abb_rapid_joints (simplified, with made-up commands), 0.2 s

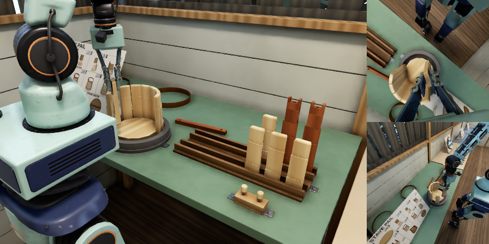R joints 22 17 58 133 -23 40 -3, 320 165 223, 1 -1 -100, -82 58 -1, 14. Torso joints 435. Base. Camera -274 -572 545, 71 54 -45, 60 -80 -1
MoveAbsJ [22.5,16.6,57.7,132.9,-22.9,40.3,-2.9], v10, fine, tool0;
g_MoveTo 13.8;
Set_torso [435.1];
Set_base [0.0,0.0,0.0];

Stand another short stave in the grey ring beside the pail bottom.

MoveAbsJ [12.9,20.2,54.2,129.8,-25.5,41.0,7.1], v300, fine, tool0;
g_MoveTo 0.5;
